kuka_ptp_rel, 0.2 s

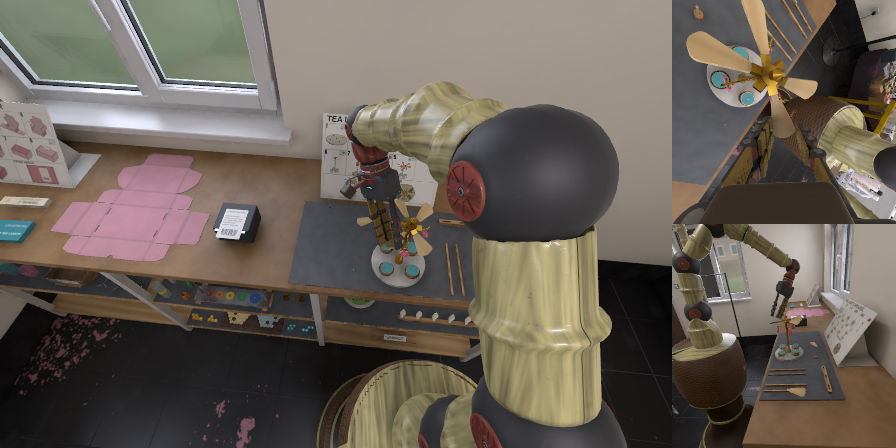R joints -15 5 31 90 -9 83 71, 439 66 245, -43 -28 -86, -68 -53 51, 36. Torso joints 185. Base. Camera 48 195 865, 57 1 -82, 2 -100 0

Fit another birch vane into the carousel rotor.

PTP_REL {A1 0.42, A2 0.33, A3 -0.10, A4 -0.34, A5 -0.20, A6 0.06, A7 -0.36}
GRIP(27.1)
